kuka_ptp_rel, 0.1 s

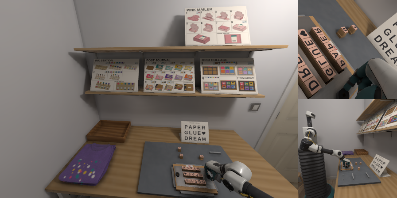R joints -26 66 100 53 -31 14, 373 -510 60, 1 -1 -100, 100 4 1, 8, tips 15 32 124, 16 66 126, 7 45 63, -10 42 56, -22 42 51. Torso joints 456. Base. Camera 80 -32 757, 90 -24 -37, -26 -96 0

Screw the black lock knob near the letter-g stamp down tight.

PTP_REL {A1 1.04, A2 -2.16, A3 0.66, A4 -5.97, A5 -3.82, A6 7.64}
GRIP(0.0)
